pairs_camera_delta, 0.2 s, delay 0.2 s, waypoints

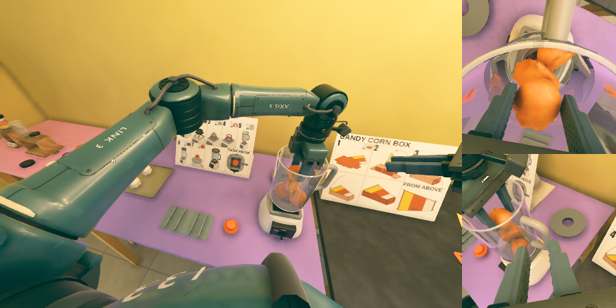R 357 21 332, -45 2 89, 83 -37 43, 21. L 201 50 462, 0 77 64, -7 64 -77, 48. Base. Head 15 40. Camera 607, 0 -77 -64

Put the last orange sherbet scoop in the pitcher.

R: position x=+0 y=-1 z=+0 rotation rx=-0.2 ry=-0.3 rz=-0.2 | L: position x=+0 y=+0 z=+0 rotation rx=-0.2 ry=-0.2 rz=-0.9 grip=+10 | base forward=+0 left=+0 turn_left=+0.0
